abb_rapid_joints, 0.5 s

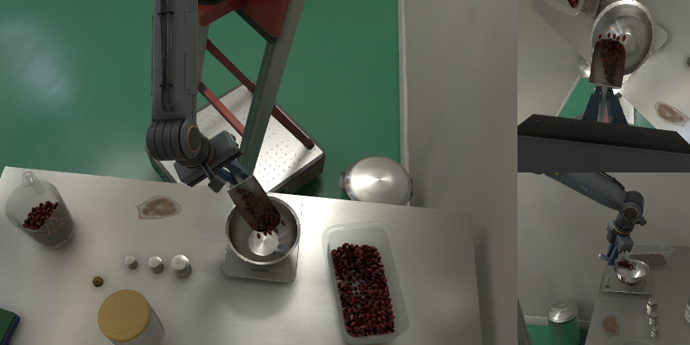R joints -51 38 80 22 78 -32, 338 539 163, -44 3 -90, 87 -25 -43, 17. Torso joints 683. Camera 659 1049 1205, -30 -40 -86, -79 62 -1
MoveAbsJ [-51.1,38.0,79.9,21.6,78.4,-31.6], vmax, fine, tool0;
g_MoveTo 16.9;
Set_torso [682.6];

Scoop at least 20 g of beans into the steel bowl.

MoveAbsJ [-45.2,45.3,75.8,38.4,90.3,-27.0], vmax, fine, tool0;
g_MoveTo 0.4;
